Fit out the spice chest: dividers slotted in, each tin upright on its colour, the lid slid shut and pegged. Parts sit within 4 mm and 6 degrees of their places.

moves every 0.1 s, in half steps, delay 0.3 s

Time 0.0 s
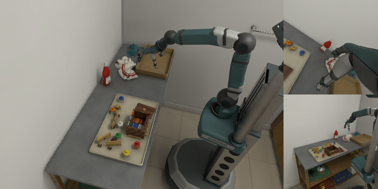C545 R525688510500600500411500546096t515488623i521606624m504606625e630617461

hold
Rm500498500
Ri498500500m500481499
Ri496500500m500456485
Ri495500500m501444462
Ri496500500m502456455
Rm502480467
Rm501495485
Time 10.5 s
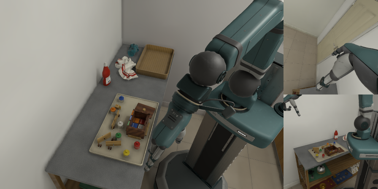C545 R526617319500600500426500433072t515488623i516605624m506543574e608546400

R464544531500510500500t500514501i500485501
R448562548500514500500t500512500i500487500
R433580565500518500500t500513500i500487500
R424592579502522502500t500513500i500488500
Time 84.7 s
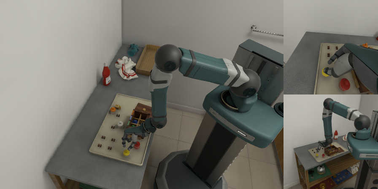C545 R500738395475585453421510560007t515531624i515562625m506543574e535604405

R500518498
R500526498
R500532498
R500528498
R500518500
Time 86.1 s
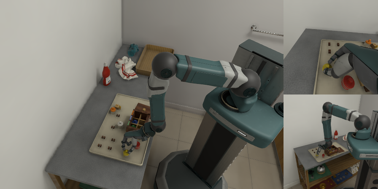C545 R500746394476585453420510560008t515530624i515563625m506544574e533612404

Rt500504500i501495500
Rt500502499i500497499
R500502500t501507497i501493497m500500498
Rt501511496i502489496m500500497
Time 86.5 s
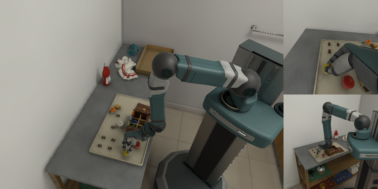C545 R500745394476585453420510560001t515535625i516558626m506544574e533612404

Rt501512496i502489496m500500497
Rm500500497
Rm500500497
Rm500500497
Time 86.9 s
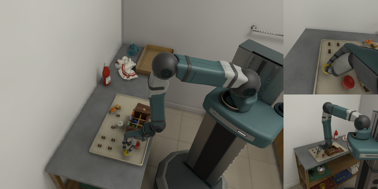C545 R500746395476585453420510560000t515536624i516557625m506544572e533612405

Rm500500497
hold
Rm500500497
R500498500
R500488500
R500474500m500500497
R500456500
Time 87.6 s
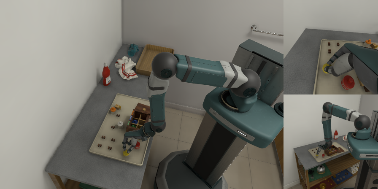C545 R500746395476585453420510560000t515536624i516557625m507544567e533612405

R500440500
R504424504
R509418515500504500500
R519436538500510500500
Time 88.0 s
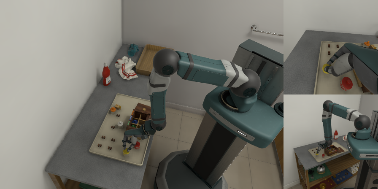C545 R500741395475585453421510560000t515536624i516557625m507544564e534607405

R532462560500516500500
R544484587500522500500
R553496604500528498500
R554500608500530498500
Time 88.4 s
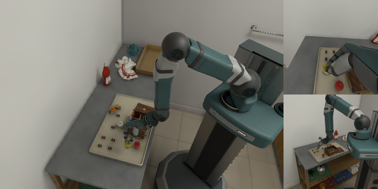C545 R502726399474585454423510562000t515536624i516557625m507544563e540592407

R551500600500530500500
R541502577500524500500
R528504554502516500500t503511496m500501500
R514506531502508500500
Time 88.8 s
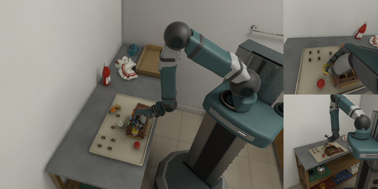C545 R512723418466585459436511576000t515536624i516557625m507544563e543590421

R505508512
R502506504
hold
hold
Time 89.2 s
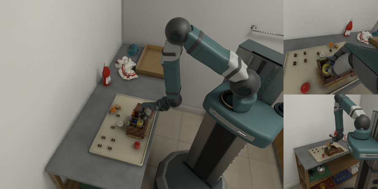C545 R518724430461585464446510583000t516536624i516557625m507545563e544591431

hold
R500504500
R500508502t501511497
R500520502
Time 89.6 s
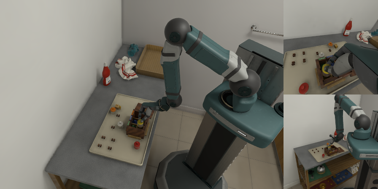C545 R518725431461585464446510583000t516536624i516557625m507545563e544592431

R500532502
R500550500
R500558500
R502552500
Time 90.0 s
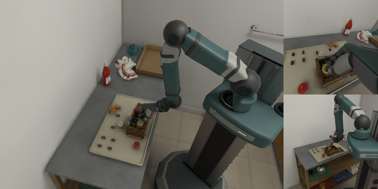C545 R518728431461585464446510583000t516536624i516557625m507545563e543594432

R502540502500502500500
R502524502
R500512500500500500500
R500504500
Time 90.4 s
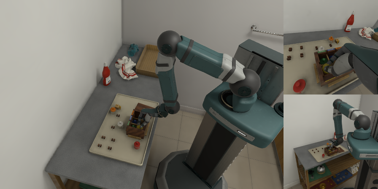C545 R518739431461585464446510584000t516536624i516557625m507545563e539606433

hold
hold
R500500500t500505498i501494498
Rt499500500i500500501
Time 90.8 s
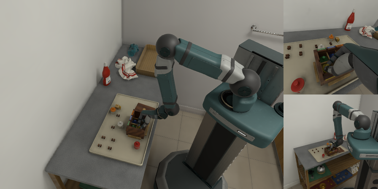C545 R518741431461585464446510584000t516536624i516557625m507545563e538610434

Rt500498500i500502500
Rt501497500i500503500
Rt501498500
hold
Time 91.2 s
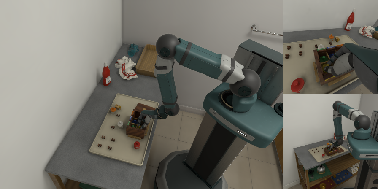C545 R518742431461585464446510584001t515535624i516558626m507545563e538610434

Rt499499500i499501500m500498503
Rm500499503
Rm500499507
hold
hold
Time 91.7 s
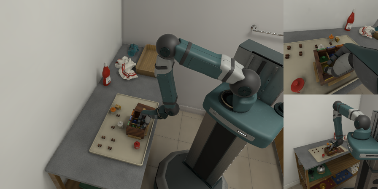C545 R518741431461585464446510584005t516533624i516561626m507545563e538610434

Rm499501503
Rm500500502
Rm500500502
Rm500500502
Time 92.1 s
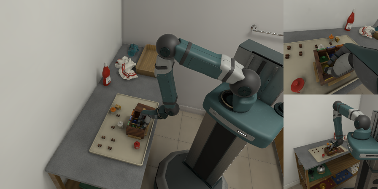C545 R518741431461585464446510584005t516533624i515561626m507544570e538610434

R502492500
R504478502500502500500
R504464504
R502456504
R489462507m500500501
R471478512500498498500
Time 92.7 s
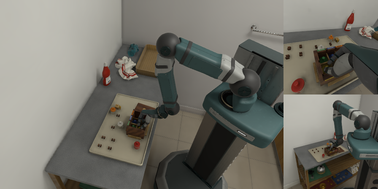C545 R518740431461585465447510584005t516533624i515561626m506544573e539608434

R444490520500498494500
R418496528501496492500
R405498533501496492500
R405498535503496492500
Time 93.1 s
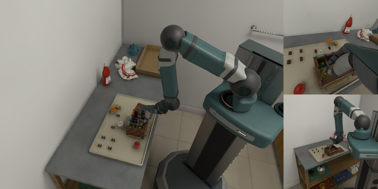C545 R516732433461585465447510584005t515533624i515561626m506544574e541599434

R420502530502496494500
R442508522500496494500
R465520513
R485530507
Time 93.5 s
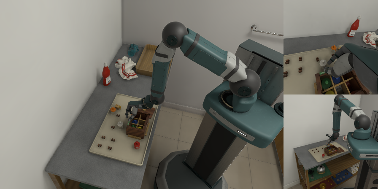C545 R498732439467587464445513582005t515533624i515561626m506544574e543596433

R498528504
R500514502
hold
hold
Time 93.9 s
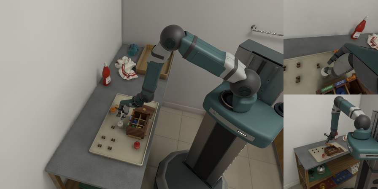C545 R489736442470588464444515582005t515533624i515561626m506544574e541601433

R500510500t500496501i500504500
R498520498
R498528496t500496500
R498532496500498500500
